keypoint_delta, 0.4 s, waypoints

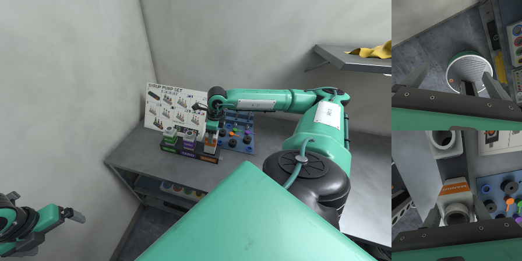R 79 466 436, 0 100 0, 29 0 96, 58. L -423 512 65, 0 100 0, 77 0 64, 110. Base. Head -40 44. Camera 631, 0 70 72, 100 0 0

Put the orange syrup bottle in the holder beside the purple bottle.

R500534499502500505500500497 L500500500 B500500500
